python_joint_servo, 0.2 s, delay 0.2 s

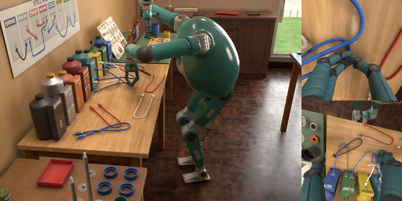R joints 113 72 -40 128 125 -111 2, 328 -177 300, 0 0 -100, 0 100 0, 126, tips 0 -75 146, 12 74 147, -12 74 147. L joints 105 45 -82 104 87 -80 71, 453 44 22, -2 0 -100, -98 20 2, 0, tips 0 0 143, 12 -10 144, -12 -3 147. Torso joints 402. Base. Camera 525 1862 821, -9 -89 -45, -99 11 -2
right.servo_j([1.974, 1.264, -0.699, 2.230, 2.183, -1.945, 0.026])
right.gripper.move(0.126)
right.move_thumb(0.000, -0.075, 0.146)
right.move_index(0.012, 0.074, 0.147)
right.move_middle(-0.012, 0.074, 0.147)
left.servo_j([1.835, 0.788, -1.438, 1.822, 1.522, -1.394, 1.239])
left.gripper.move(0.000)
left.move_thumb(0.000, 0.000, 0.143)
left.move_index(0.012, -0.010, 0.144)
left.move_middle(-0.012, -0.003, 0.147)
torso.move(0.402)
base.move(0.000, 0.000, 0.000)

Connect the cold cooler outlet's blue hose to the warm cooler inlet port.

right.servo_j([1.968, 1.263, -0.701, 2.231, 2.179, -1.942, 0.024])
left.servo_j([1.858, 0.847, -1.425, 1.828, 1.572, -1.403, 1.561])
left.move_thumb(0.000, -0.011, 0.137)
left.move_index(0.012, -0.004, 0.142)
left.move_middle(-0.012, 0.010, 0.140)
torso.move(0.403)
